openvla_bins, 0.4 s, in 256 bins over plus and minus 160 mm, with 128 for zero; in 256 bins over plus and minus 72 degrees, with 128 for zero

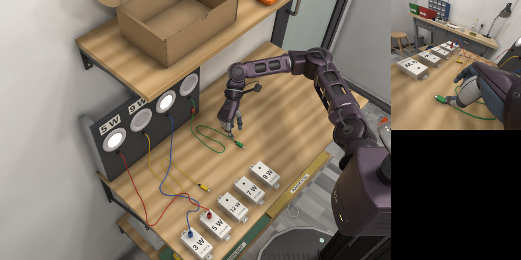R 138 6 1315, 29 79 54, -63 58 -52, 22, tips 12 15 104, 13 63 105, 5 36 62, -8 34 55, -18 33 50. Base. Camera 1132, 1 -59 -81

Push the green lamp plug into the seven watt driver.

129 134 146 130 135 127 69 128 128 128 128 128 128 128 128 128 128 128 128 128 128 128 128 128 128
